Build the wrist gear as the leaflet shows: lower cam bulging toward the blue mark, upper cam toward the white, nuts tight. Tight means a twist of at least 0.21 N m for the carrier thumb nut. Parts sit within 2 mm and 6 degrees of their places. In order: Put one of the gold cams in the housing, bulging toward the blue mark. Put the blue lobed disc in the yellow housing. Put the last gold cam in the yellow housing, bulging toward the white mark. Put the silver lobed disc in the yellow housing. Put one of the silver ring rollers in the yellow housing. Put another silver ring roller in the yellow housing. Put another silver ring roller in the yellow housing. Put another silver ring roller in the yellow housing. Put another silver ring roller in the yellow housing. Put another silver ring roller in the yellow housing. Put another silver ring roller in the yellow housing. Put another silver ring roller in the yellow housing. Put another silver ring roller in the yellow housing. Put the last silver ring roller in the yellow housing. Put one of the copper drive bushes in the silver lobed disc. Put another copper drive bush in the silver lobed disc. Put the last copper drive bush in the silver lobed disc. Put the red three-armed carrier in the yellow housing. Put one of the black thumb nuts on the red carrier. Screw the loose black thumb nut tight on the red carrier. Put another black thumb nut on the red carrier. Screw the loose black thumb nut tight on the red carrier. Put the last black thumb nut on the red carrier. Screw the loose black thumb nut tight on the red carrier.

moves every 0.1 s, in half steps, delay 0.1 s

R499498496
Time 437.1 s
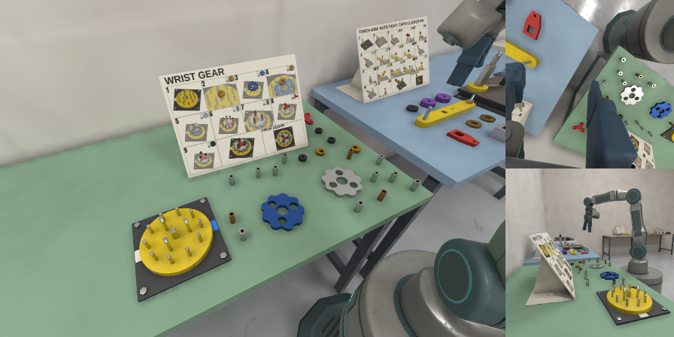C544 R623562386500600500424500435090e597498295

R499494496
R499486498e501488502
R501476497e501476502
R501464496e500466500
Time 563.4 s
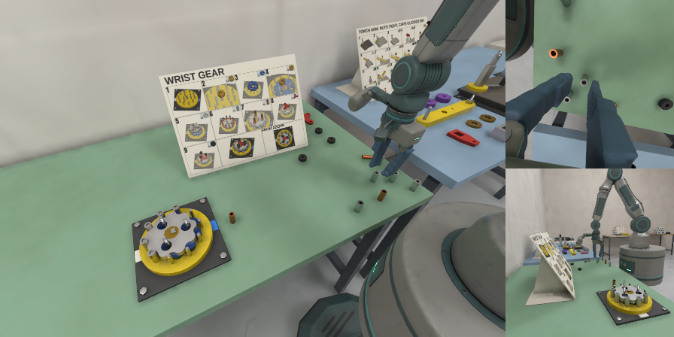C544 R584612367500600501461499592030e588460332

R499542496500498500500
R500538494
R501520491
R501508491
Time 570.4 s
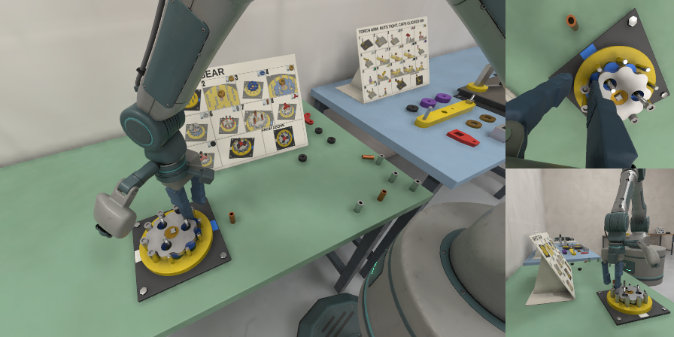C544 R457613331499600499452499412030e522481308

R501496497
R501484497
R502462499
R523456507
R559466521
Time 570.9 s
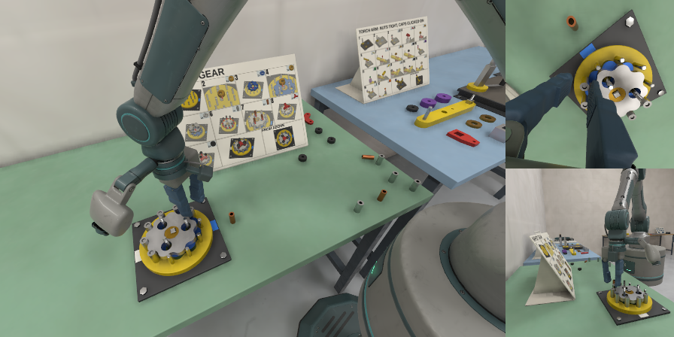C544 R457609331499600499452499412030e523479307

R588478533500502500500
R607486539
R614492541500504500500
R616496541
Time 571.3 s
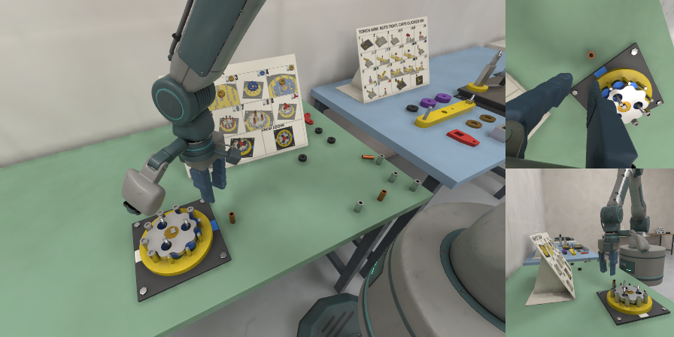C544 R474604337498600499452498412030e534471309

R616498541501504497500
R617498543501504497500
R617500543501504497500
R617500543501504497500
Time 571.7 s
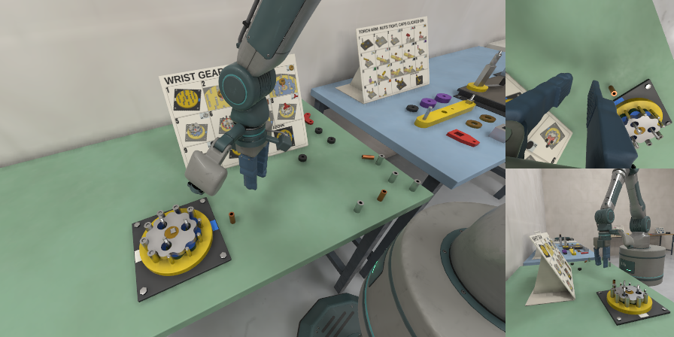C544 R499604346498600499449498414030e547464314

R617500543501506497500
R617502543
R617504543501504497500
R617504543501506497500
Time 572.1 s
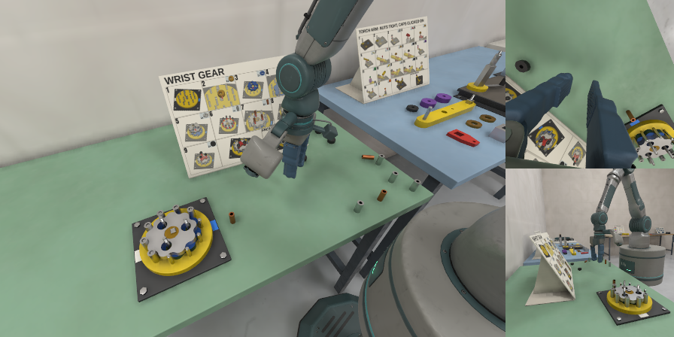C544 R524605355498600500447499415030e559460318

R617504543
R617504543501504497500
R615506543501504497500
R615508543501504497500
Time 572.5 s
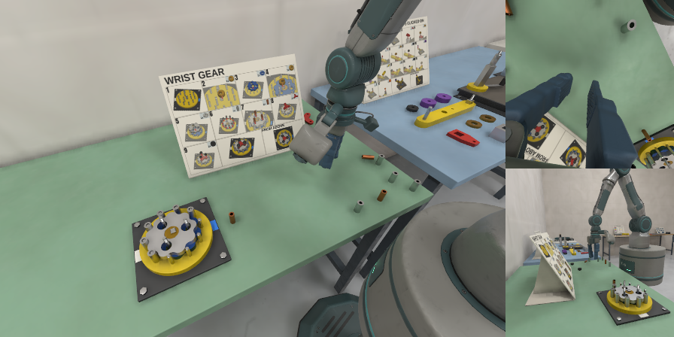C544 R549606364498600500444499417030e571459324

R617508543501504497500
R616508541501504496500
R609510539
R598512536503502497500
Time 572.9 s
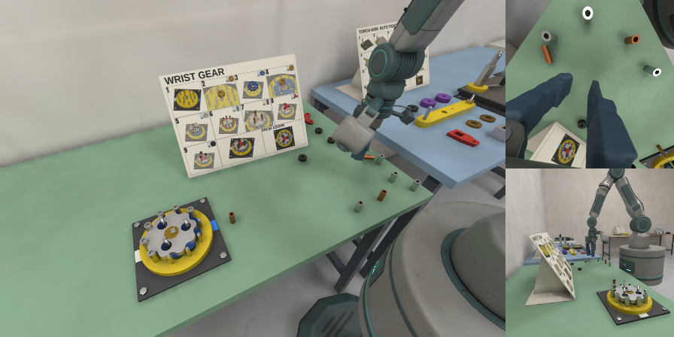C544 R574608373498600500442499419030e584460330

R581514531503502497500
R560516523
R536512514
R516504505
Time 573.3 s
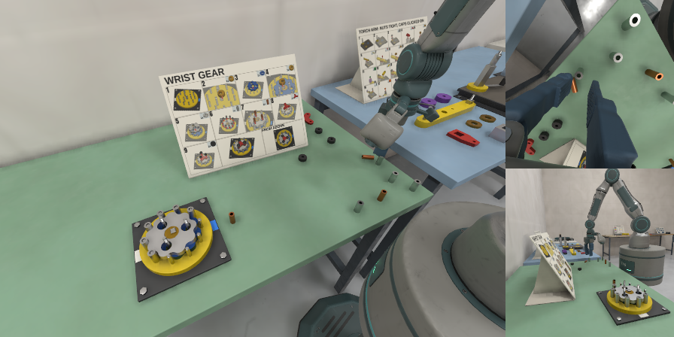C544 R592611380499600501441500419030e593463336

hold
hold
R499498498
R499498498500502500500
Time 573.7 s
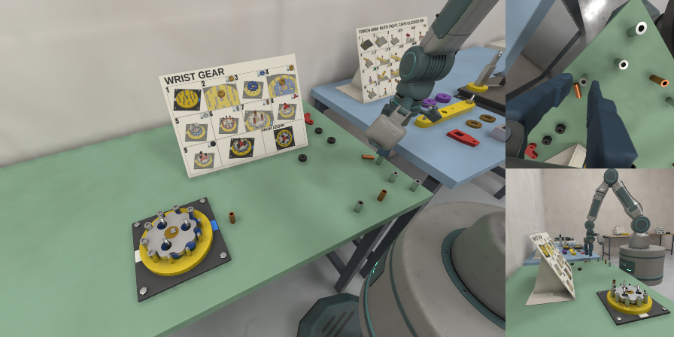C544 R594612380500600501441501419030e594463337

R499502498
R501522497
R504542499
R504538501
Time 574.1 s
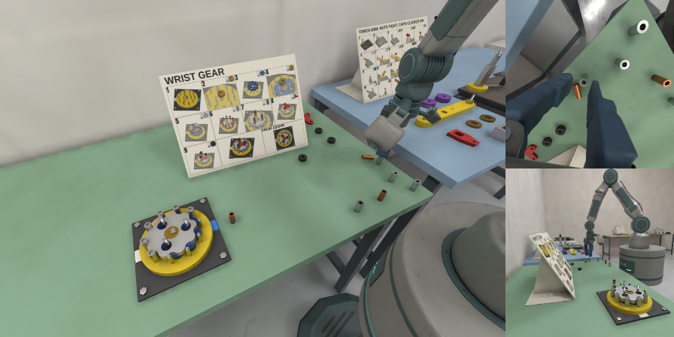C544 R594614381500600501440501420030e594465339

R505522503
hold
R499500498
hold
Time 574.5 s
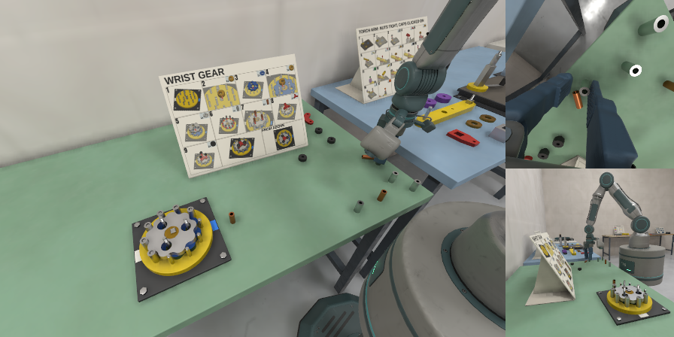C544 R595621381500600501440500420030e595469345

R499498498
hold
hold
R499496496
R498496494
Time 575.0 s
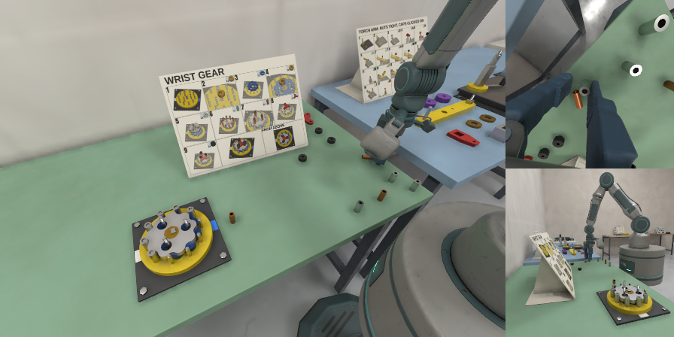C544 R595621381500600501440500420030e594469345

hold
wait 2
R499498498500500500480
hold
hold
